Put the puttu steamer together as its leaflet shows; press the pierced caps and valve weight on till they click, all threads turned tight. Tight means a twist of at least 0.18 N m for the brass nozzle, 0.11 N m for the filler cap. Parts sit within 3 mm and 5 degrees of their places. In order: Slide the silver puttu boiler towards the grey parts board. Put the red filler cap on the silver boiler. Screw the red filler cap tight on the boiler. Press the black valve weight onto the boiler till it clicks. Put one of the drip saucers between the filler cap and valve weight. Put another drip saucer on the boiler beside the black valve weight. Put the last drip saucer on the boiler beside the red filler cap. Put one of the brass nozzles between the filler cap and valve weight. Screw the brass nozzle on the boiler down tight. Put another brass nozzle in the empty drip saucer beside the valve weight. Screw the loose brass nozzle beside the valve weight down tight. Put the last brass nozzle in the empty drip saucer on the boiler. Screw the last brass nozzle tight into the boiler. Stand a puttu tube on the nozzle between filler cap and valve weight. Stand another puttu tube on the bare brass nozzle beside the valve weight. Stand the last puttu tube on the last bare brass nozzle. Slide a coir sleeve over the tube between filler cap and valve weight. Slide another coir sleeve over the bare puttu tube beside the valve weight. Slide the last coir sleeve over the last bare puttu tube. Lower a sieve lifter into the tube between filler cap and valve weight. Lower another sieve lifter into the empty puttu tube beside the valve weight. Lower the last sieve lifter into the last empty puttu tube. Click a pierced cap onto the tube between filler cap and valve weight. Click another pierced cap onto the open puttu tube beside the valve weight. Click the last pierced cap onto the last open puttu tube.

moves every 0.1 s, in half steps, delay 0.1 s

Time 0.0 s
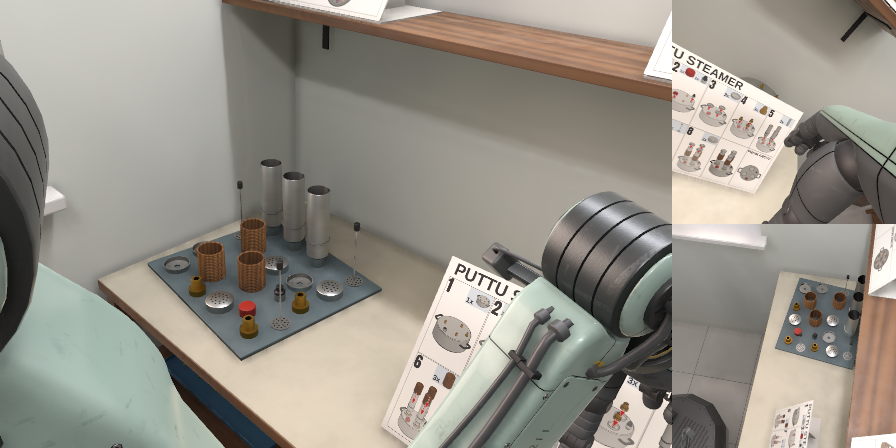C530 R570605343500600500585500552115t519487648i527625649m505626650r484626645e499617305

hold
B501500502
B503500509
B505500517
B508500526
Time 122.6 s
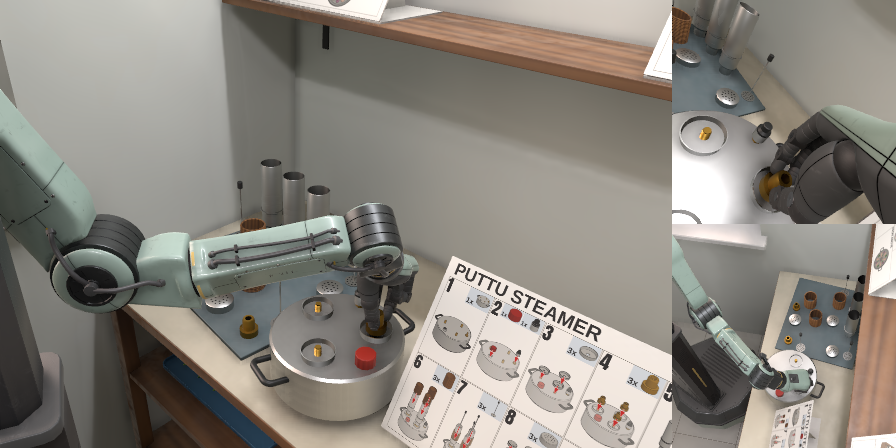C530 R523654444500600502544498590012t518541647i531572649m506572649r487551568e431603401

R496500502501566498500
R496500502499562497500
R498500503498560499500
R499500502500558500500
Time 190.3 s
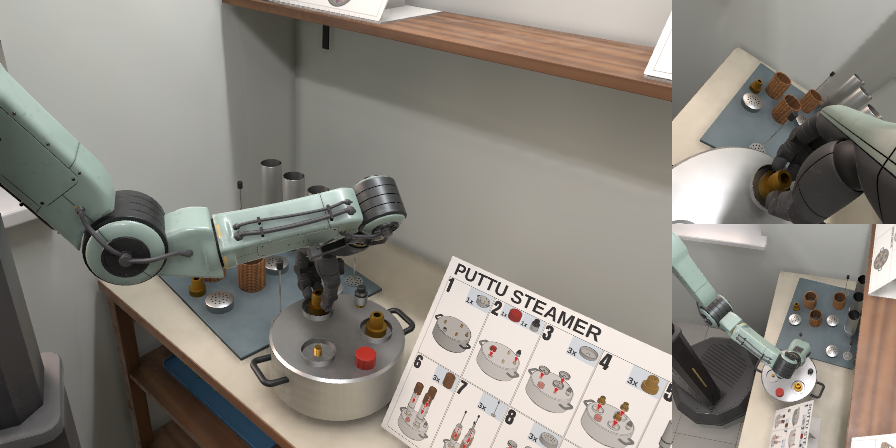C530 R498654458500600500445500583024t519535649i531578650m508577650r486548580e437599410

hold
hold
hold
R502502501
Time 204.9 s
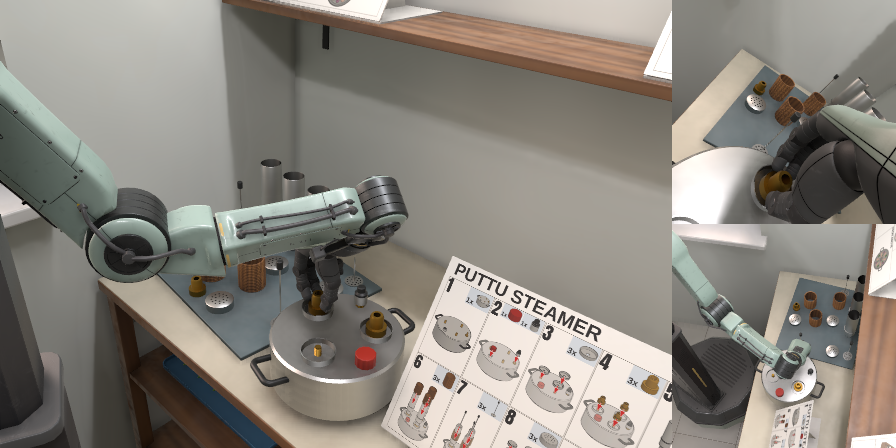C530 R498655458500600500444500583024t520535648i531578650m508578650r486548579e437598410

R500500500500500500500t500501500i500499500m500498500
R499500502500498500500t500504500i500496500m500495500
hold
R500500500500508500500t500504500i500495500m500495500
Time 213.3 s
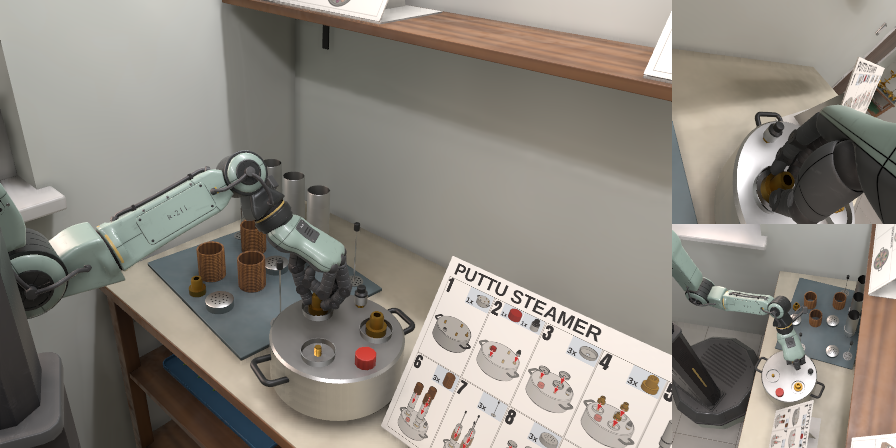C530 R498656459502600500595498470015t515538648i530571649m508573648r486552568e400613408

R497524498500580504500
R497524498500584504500
R496522500500566504500
R494522499500532504500
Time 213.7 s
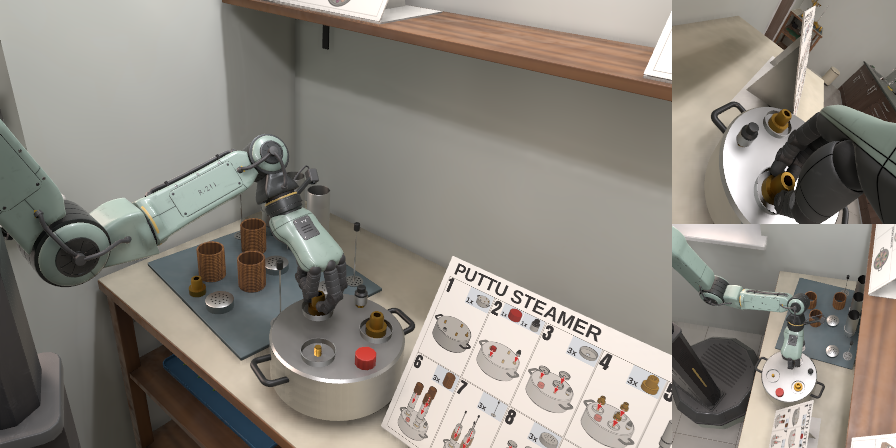C530 R498656458502600500563499422014t509539648i530570649m508574648r486552568e411608420

hold
hold
R492512498t509513497i499496499m499493499
R492504498t503504500i500499500m500497500
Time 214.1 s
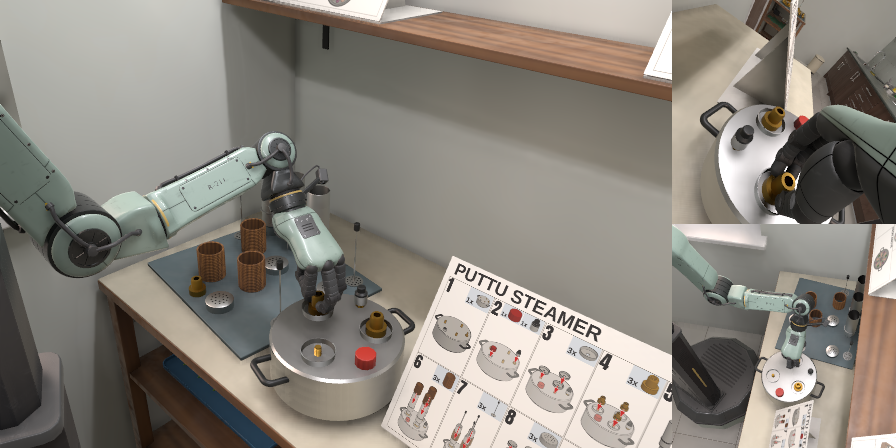C530 R498656458501600499558498418014t509539648i530570649m509574648r486552568e414606423

R494504499t499500500i500499500m500500499
R495502497t498499499i500500499m500500499
R495488497t499499499m500500499
R494468499t499498500i499501500m500501500
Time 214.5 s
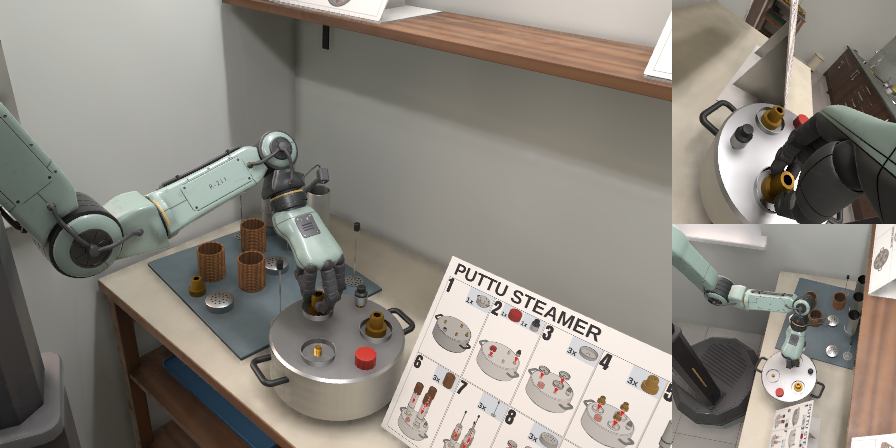C530 R498656459500600499557499418017t509538648i531572650m509575648r486552568e414606423

R495444501501498498500t500496500i499502500m500503500
R489430507501492498500t503492501i499507500m500508501r500499503
R456434528501478498500t507493501i500508500m500508501r500499506
R423450550500466500500t508495501i501507500r500499506
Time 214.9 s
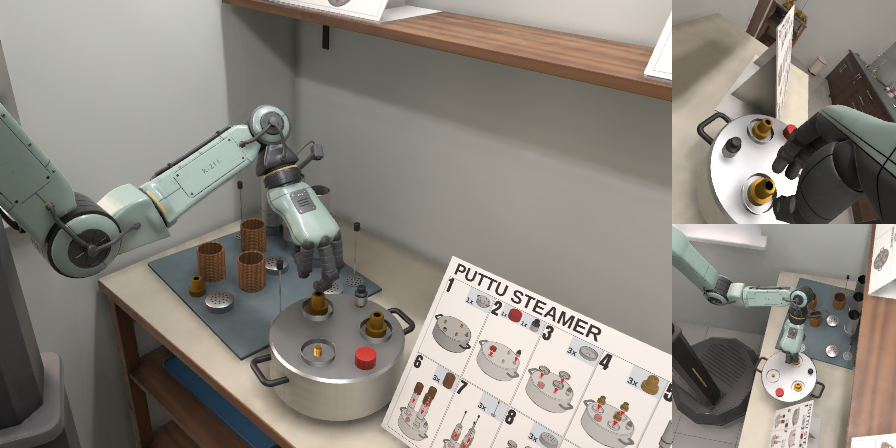C530 R495643460501600501561500421028t510532648i530577649m509581648r486551569e413606423

R400476562500456500500t507498501i501503501m499501501r500499506
R392500567500450500500t504500500i501502501r500498505
R391514569499446502500r500498505
R393518570499444502500m500499500
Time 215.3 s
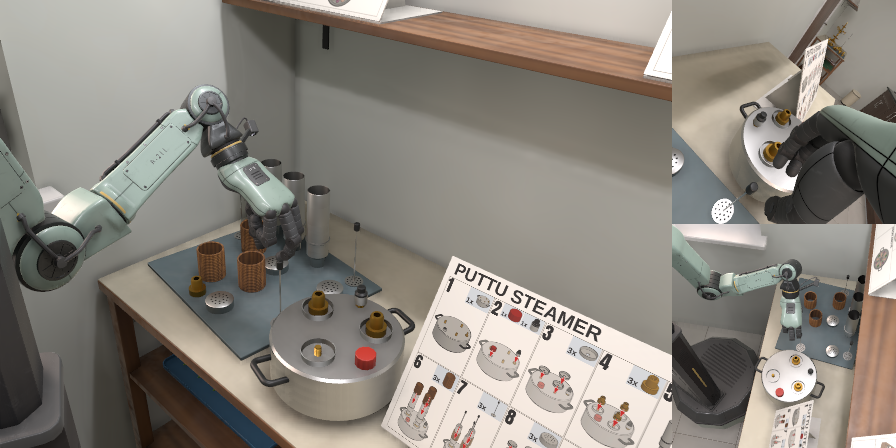C530 R474638474502600501584499446035t518529649i531582650m508583650r486549577e401611420

R391522569499444502500t501500500
R391524569501444503500r500500501
R391528569501446503500
R398540566501450503500
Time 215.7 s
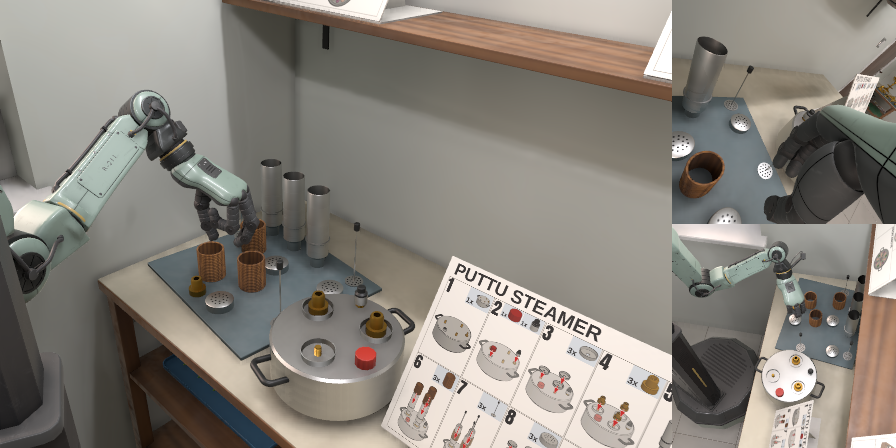C530 R450643489502600500599498485034t519530649i531583650m508583650r486549579e391613413

R413566556500456504500
R435590541501462503500
R464598523501476503500
R487586506
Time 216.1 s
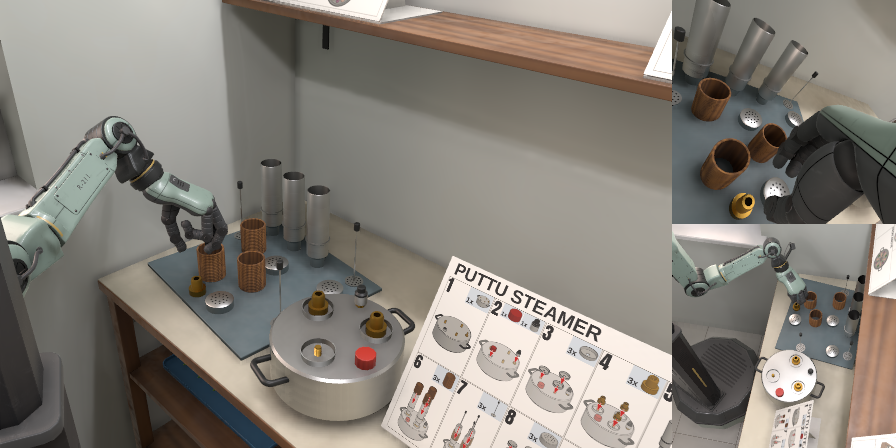C530 R433658500501600499599499516034t519530649i531583650m508583650r486549580e386614408

R497552498
R499520497
hold
hold
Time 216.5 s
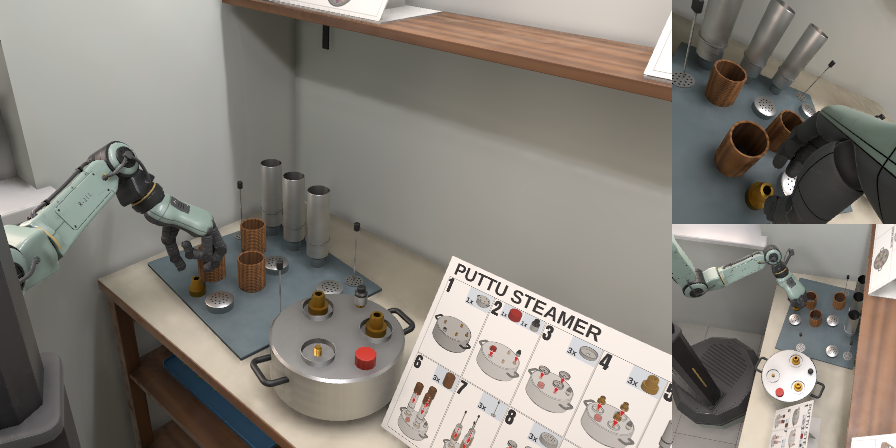C530 R433667500500600500598500517034t519530649i531583650m508583650r486549580e386615406

hold
hold
R499528502
R499554502
R499552502
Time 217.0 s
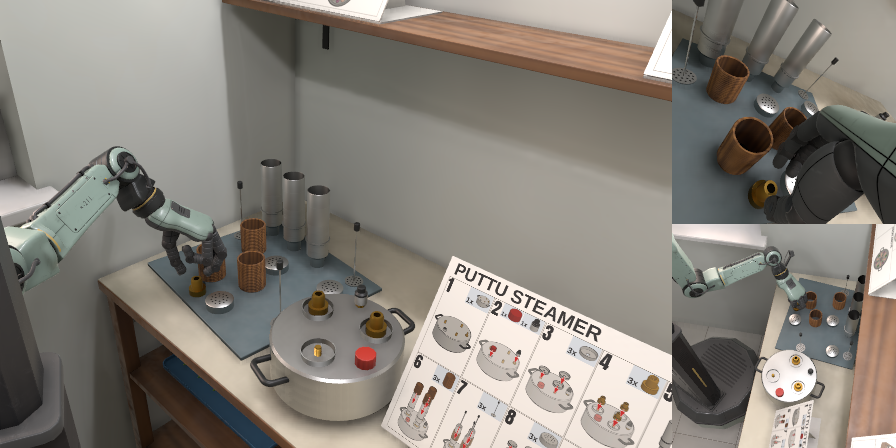C530 R432672500500600500598500517034t519530649i531583650m508583650r486549580e386615406

R500536500
R498518499
hold
hold
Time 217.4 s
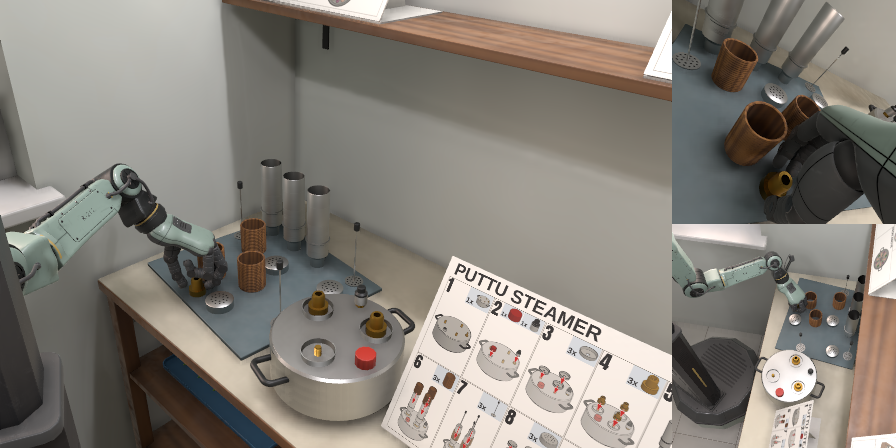C530 R432678500500600500598500517034t519530649i531583650m508583650r486549580e386615407

hold
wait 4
R500498500
hold
hold
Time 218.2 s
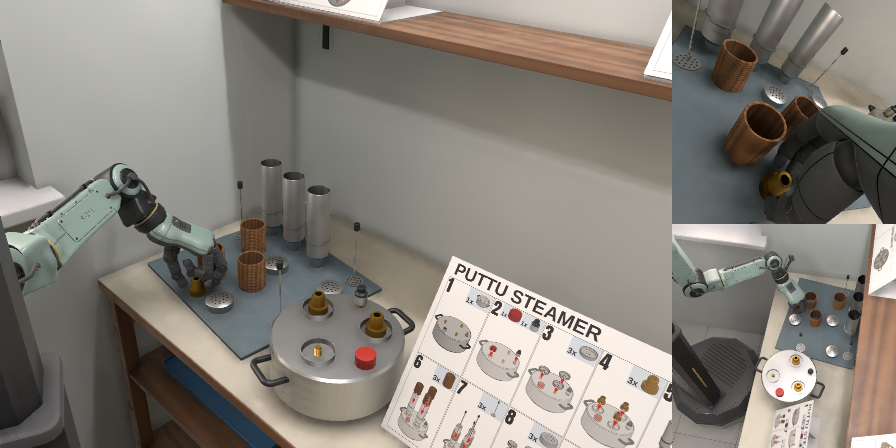C530 R432678500500600500598500517034t519530649i531583650m508583650r486549580e386615407

hold
R500500500500498500500t500503500i500495500m500497500
Rt500507500i500492500m500494500
Rt500510500m500491500
Rt500509500i500493499m500494500
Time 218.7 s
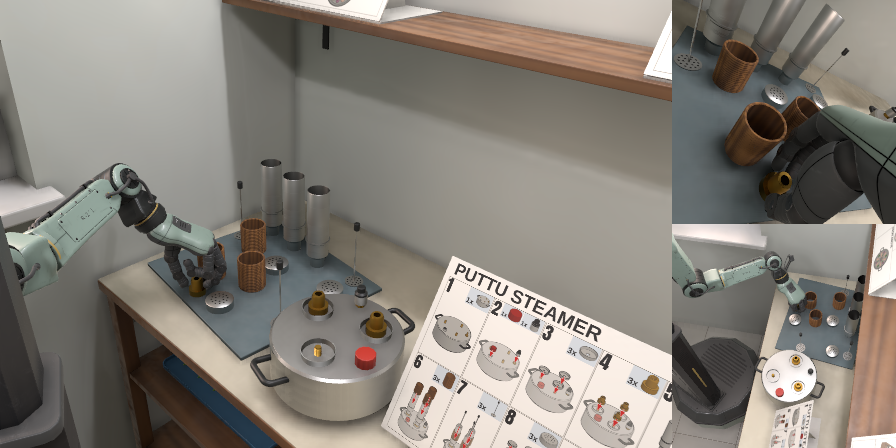C530 R432678500500600500598500518025t519534649i531577650m508579650r486549580e386615406

Rt500504500i500495500m500495500
Rt500504499i499496499m500498499
Rt502518494i498491497m500491496r500500497
R498498499t504531487i497485494m499485493r500500496
R498484499
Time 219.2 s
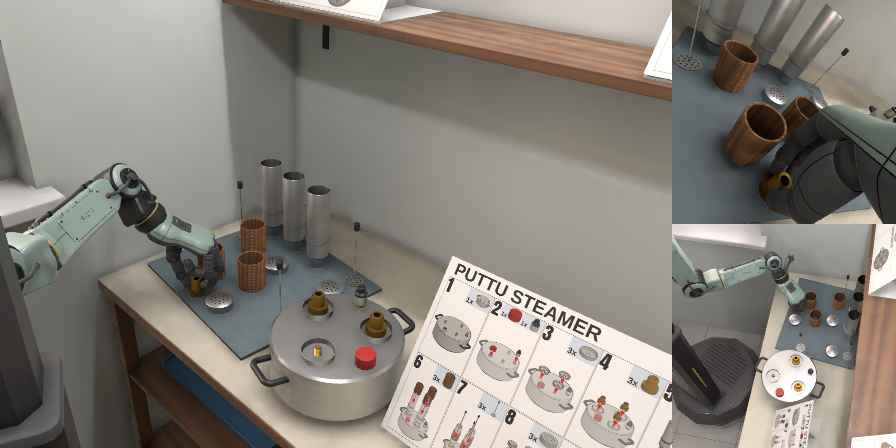C530 R432678500500600500598500518015t520539649i531572650m508574650r486549579e386615406

R502466497500498500500t502522492i498489496m499489495r500500497
R511444488500488500500t502523491i498488495m500487494r500500497
R524428474500478500500t502525490i497487495m500486494r500500497
R541430457500470500500t503528488i497485494m500485493r500501497
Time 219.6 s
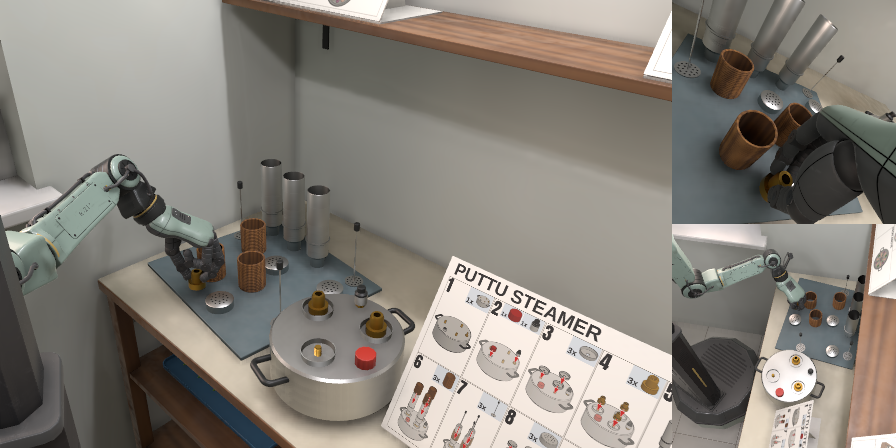C530 R433671499500600500598500522013t520541648i531572650m508574649r486549575e385615404

R554442441500464500500t503531486i497484494m499483492r500501497
R558454439500462500500r500501497
R553464443500464500500t503531486r500501497
R551472444498466499500r500501497
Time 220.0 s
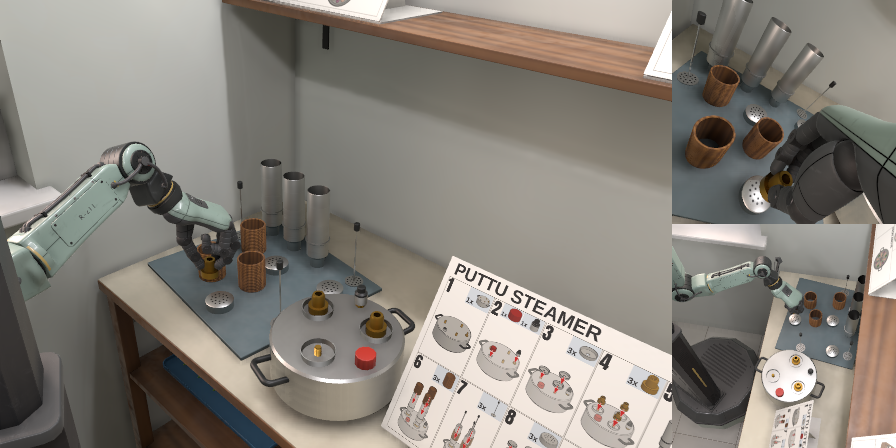C530 R444658488499600500588501547012t520542647i531572649m508574649r486550571e383615393

R550474445499466497500
R550476445501464498500
R551476446498464499500t503529487r500501499
R551476446498464499500
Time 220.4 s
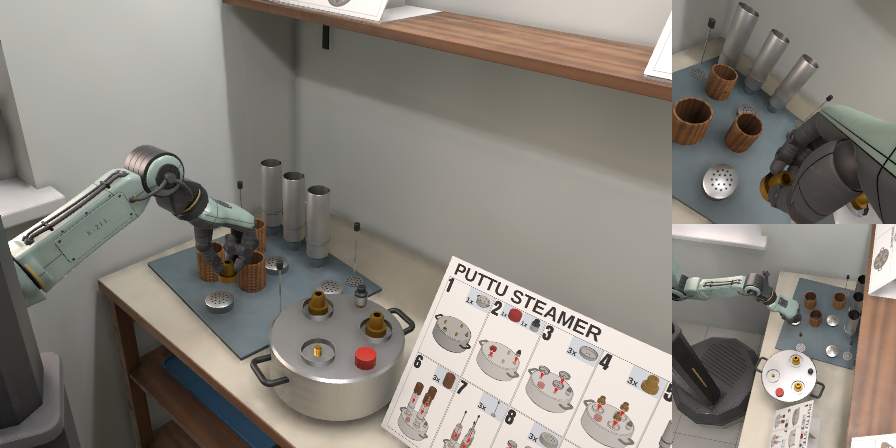C530 R455652476500600501572500569012t520542647i531572649m507574649r486551568e379615390

R551476446498462499500
R552476445498462499500
R553476443498460499500
R560472435499458502500
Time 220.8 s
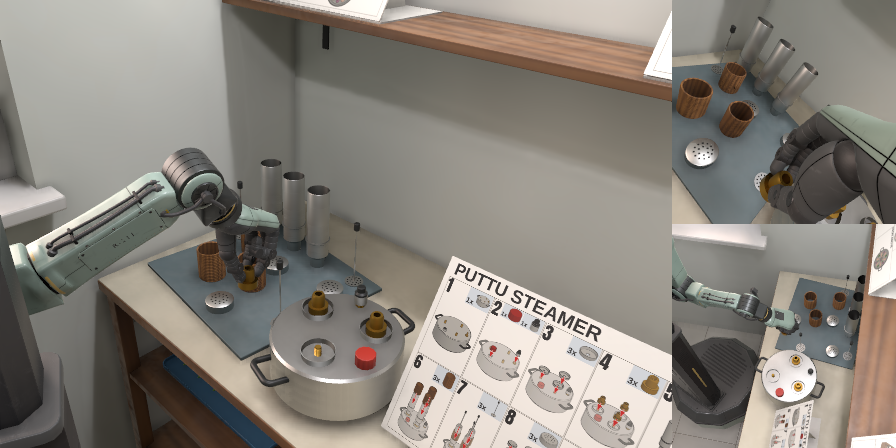C530 R467646463500600500550500587012t520542647i531572649m507574649r486552567e384615395

R566470429499454502500
R571468423497450501500
R577470417497450501500
R581482415497452501500
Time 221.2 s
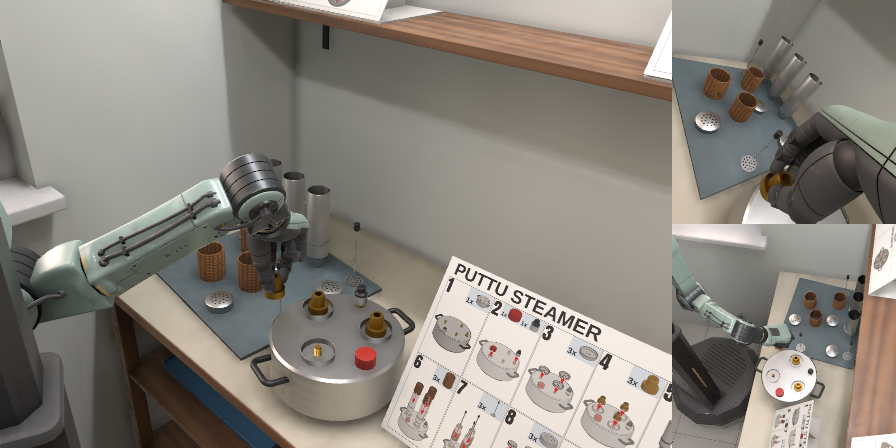C530 R479641450501600501521499598012t520542647i531572649m507574649r486552567e402613399

R578502416497456501500
R556532438496468502500
R530556468496480502500
R508546491497488501500
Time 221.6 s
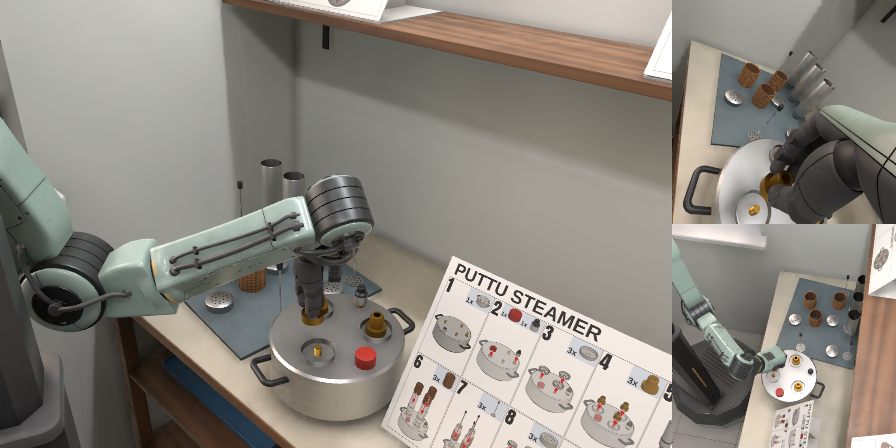C530 R497641431500600501484499599012t520542647i531572649m507574649r486552567e424607396

R500516500
R499500502t502529488
hold
hold
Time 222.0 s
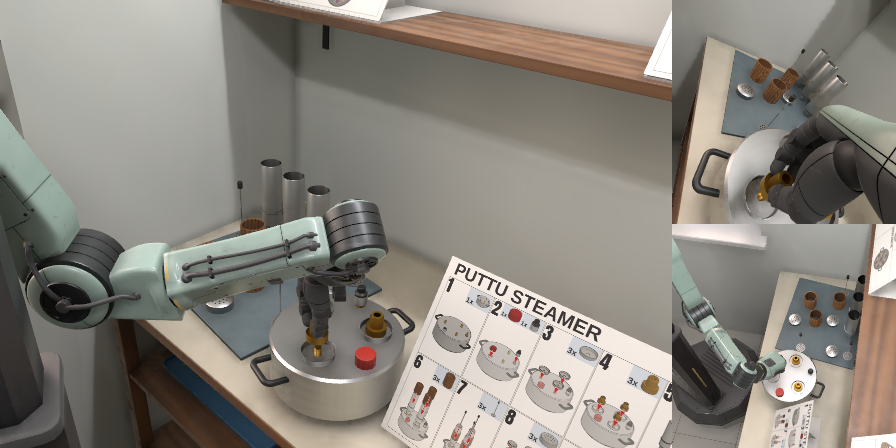C530 R498647429500600500479500598012t520542647i531572649m507574649r486552567e426606396

R502504497503500499500
R503508495508500498500
R503514495
R500516496
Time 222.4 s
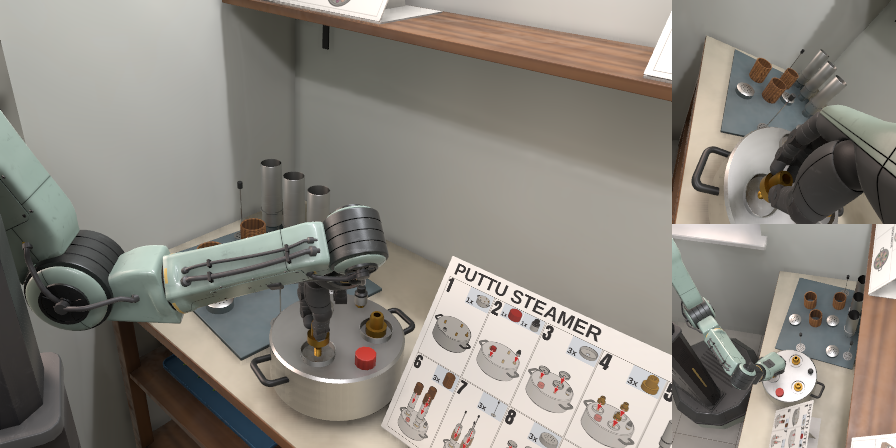C530 R499648429500600503479497598012t519542647i531571649m507574649r486552567e425606396

R500516500
R500516500t502528489
R500516500
R500514500502502501500
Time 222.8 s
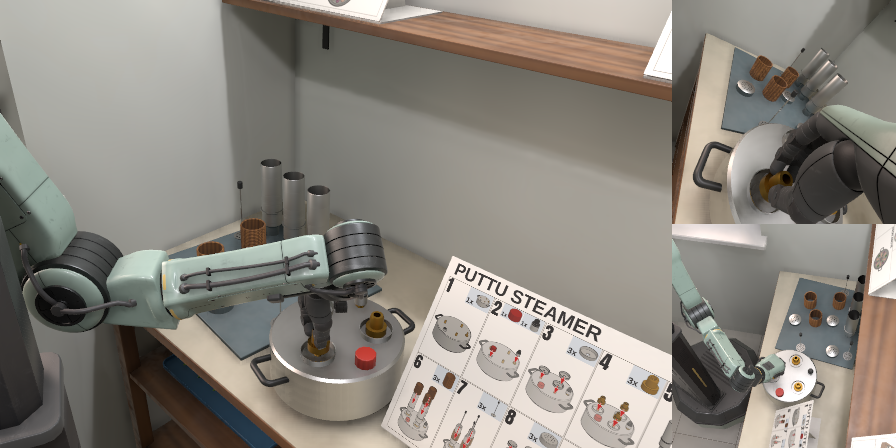C530 R499651429500600504479497598012t519542647i531571649m507574649r486552567e425606395

R498508499500532500500
R498504499498570499500i497486495m500484493
R497504501501586498500
R499504502501588498500
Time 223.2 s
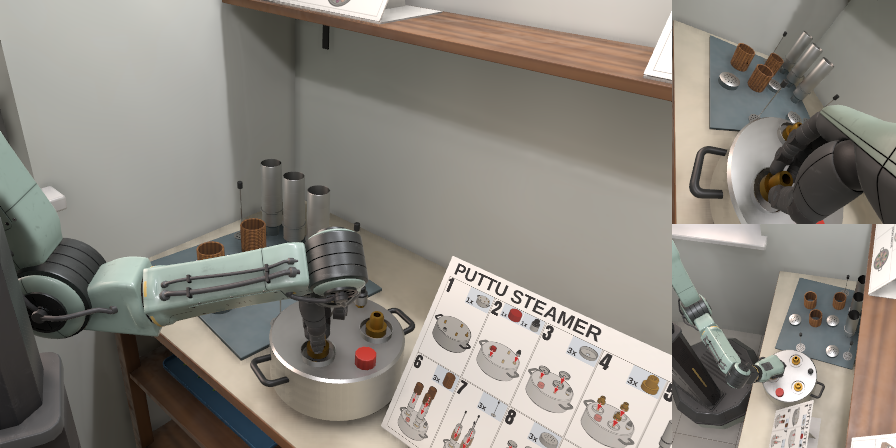C530 R498653429501600503505497600012t519541648i531571649m508574649r486552567e417610395

R499504502501582498500
R499504502501574498500
R499504502498566499500t503527489i497487495m499484492
R500504500498562499500
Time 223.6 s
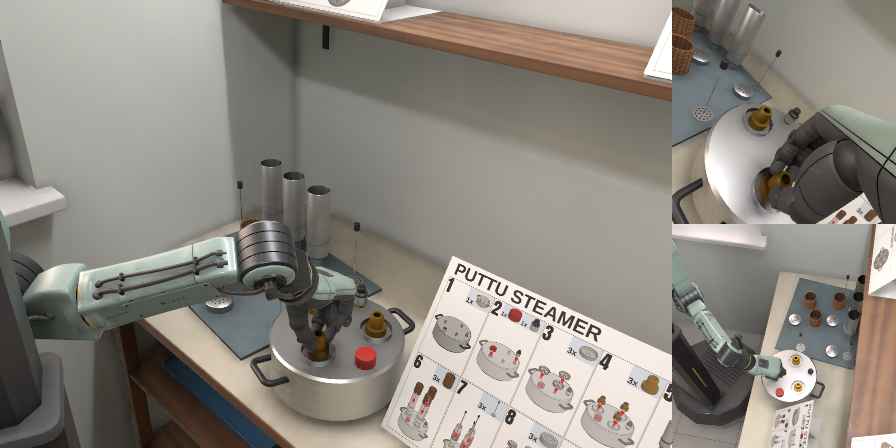C530 R498653429503600503562496579013t519541648i531571649m509574649r486552567e397614395

R500504500501560498500t503526490i497488495m499485492
R500502500501558498500
R500502500498558499500t503528489i497487495m498484492
R500502500498556499500t504529488i497486495m498483492
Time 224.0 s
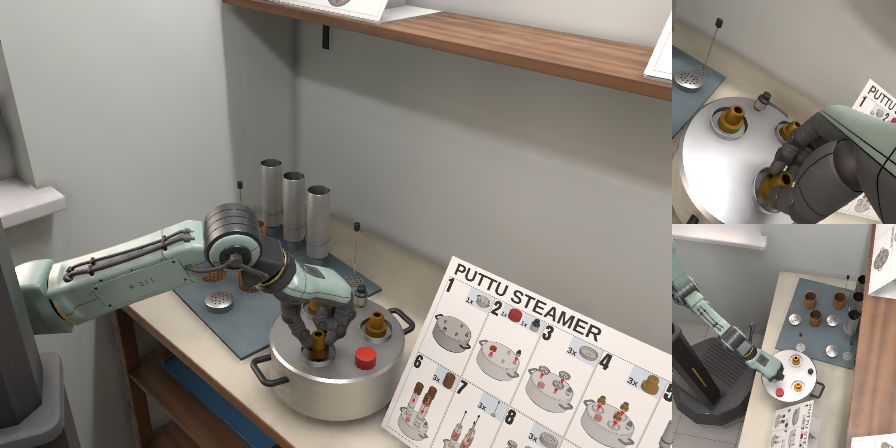C530 R498654429504600501590496543013t519541648i531571649m509574649r486552567e388615395

R500502500501554498500t504531487i497485494m499482492
R500502500501556498500
R500502500498556499500
R502502501497558501500
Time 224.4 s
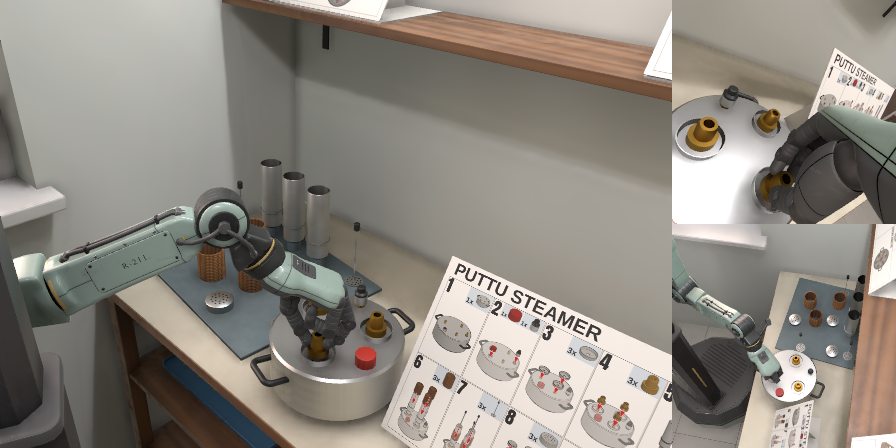C530 R498654430505600499600495502012t519541647i532571649m508574649r486552567e386615395

R502502501500562500500
R502502501500564500500
R502502501500568500500
R503502499500574500500
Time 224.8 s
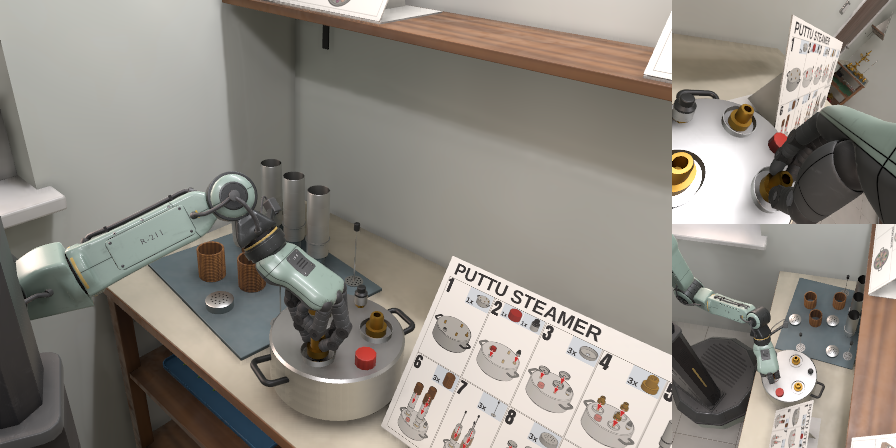C530 R498654430504600497590495456012t519541647i532571649m509574649r486552567e393615400

R503502499499576502500
R502500501499554502500
hold
Rt505530488i496486495
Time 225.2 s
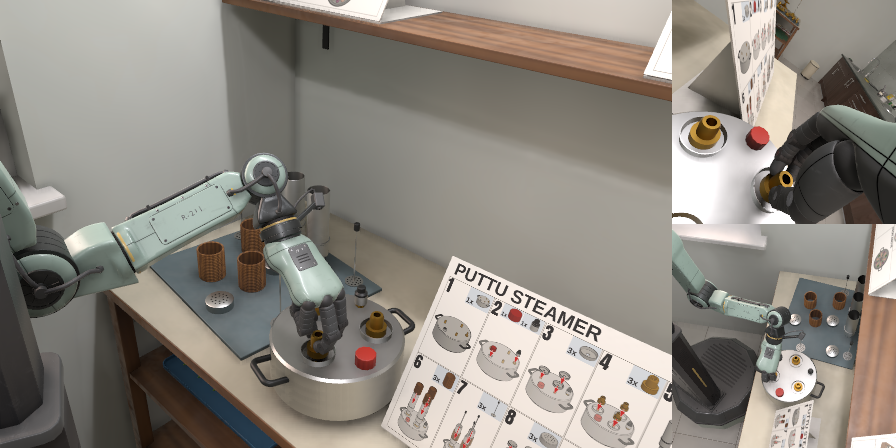C530 R498654430502600495557495418012t519541647i532570649m509574649r486552567e405612409

hold
R500502500t504525490i497488496m499485493
Rt501511497i499494498m499494497
Rt499500500i501499500m500500501
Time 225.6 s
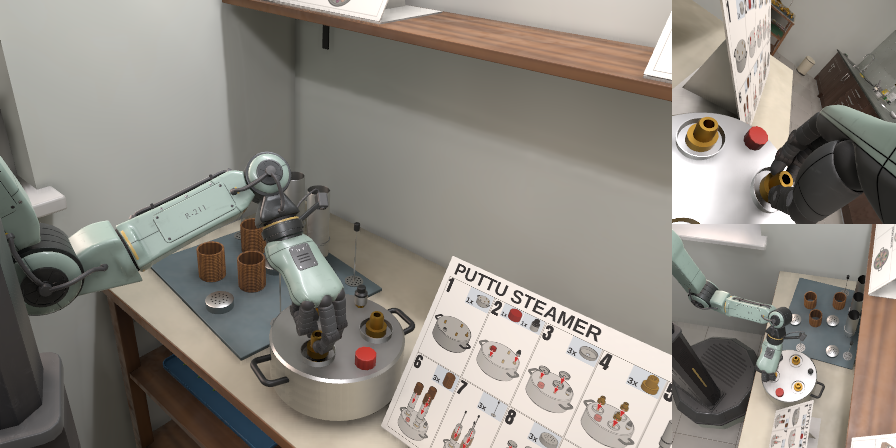C530 R499654430502600495556495417013t519541648i531571649m508574649r486552567e406612409

Rt499499500i501500500m500501500
R498502499502498501500i500501500
R499502497503474502500t500500499m500501499
R500502496505442503500t500499499i499502499m500502499
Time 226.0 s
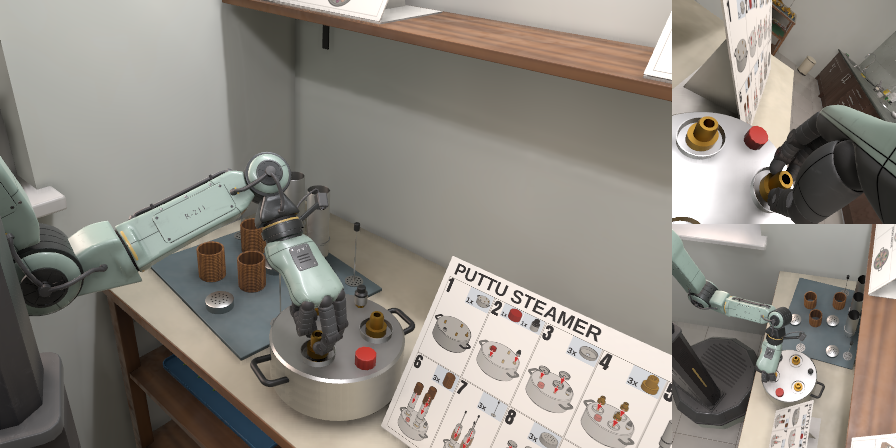C530 R499654430502600496559496419017t519539648i532573650m508576650r486552567e406612409

R499500495507426504500t500498499i500503499m501503499
R496498495503426502500i500502500m501502500
R499498497502432501500m500500501
R500500500501434498500t501500501i499501501m499500501r500497512
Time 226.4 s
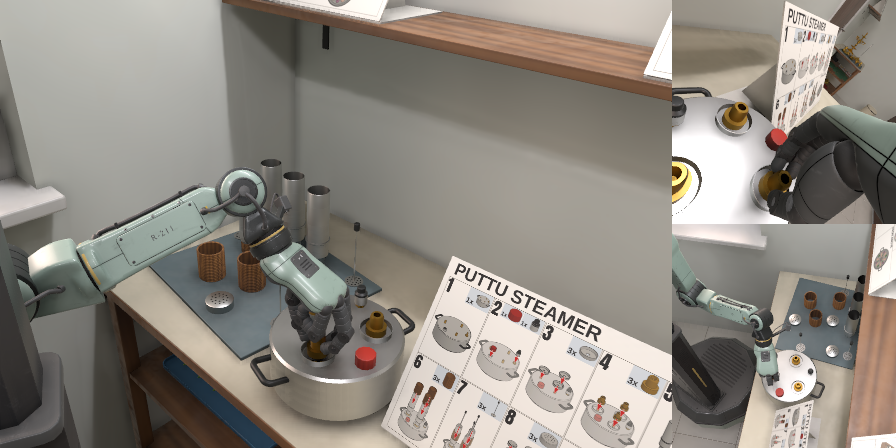C530 R498654429499600499592500460022t519536647i532576649m509579649r486552567e395614401

R500500500501436498500t502509499i498497499m499496499r500497510
R501500498501440498500t502517496i498493498m499493497r500499505
R501498498503442499500t500497501i500502500m500500501r500500504
R501498498503442499500t499494502
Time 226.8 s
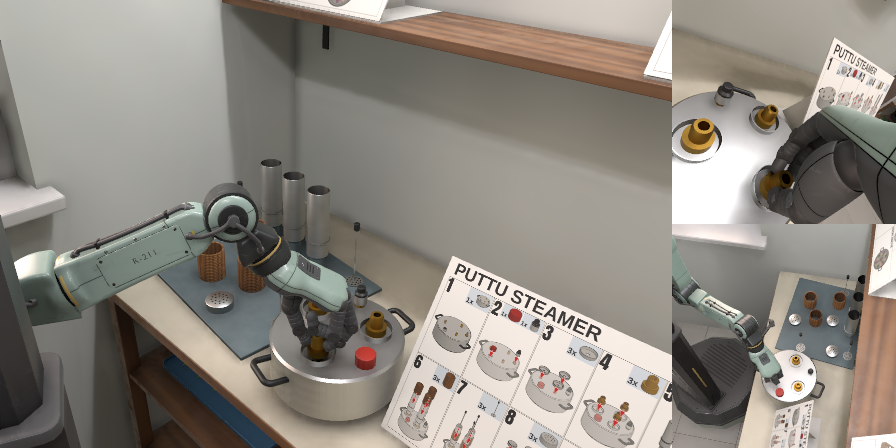C530 R498654429500600499600500506016t520540647i530575649m508575648r486549576e389615396

R501498498500442500500t499493502i500504501m501503502
R503500499500442500500
R503500499502440501500t500499500i500501500
R501500498502438501500t500501500i500499500
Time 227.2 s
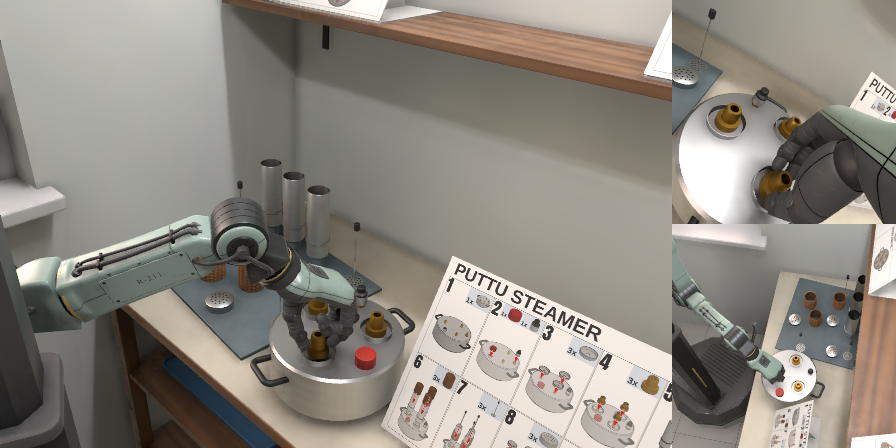C530 R498654429500600499587500549026t519533649i530579650m509577650r486549580e391615396

R501500498502436501500
R501500498502434501500m499500500
R503500499499428502500
R502500501499422502500
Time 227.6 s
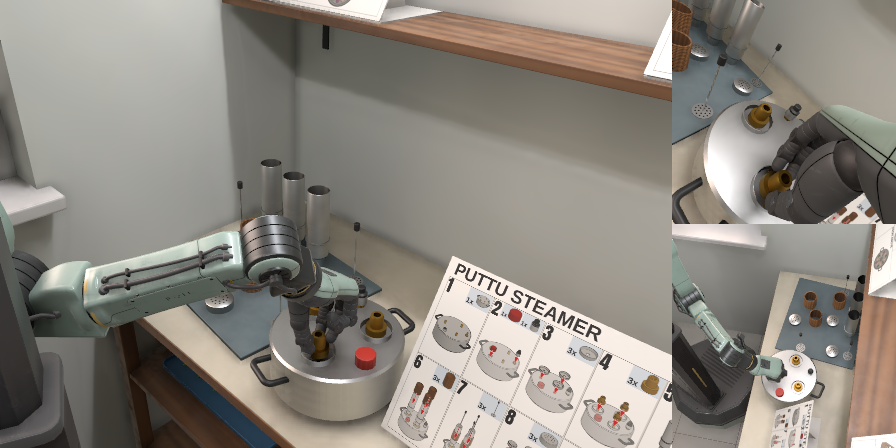C530 R498654429501600500558500581024t519534649i531578650m509578650r486549580e401614395

R503500499501416503500
R503500499501412503500
R503500499501424503500m501501500
R500498500499458502500
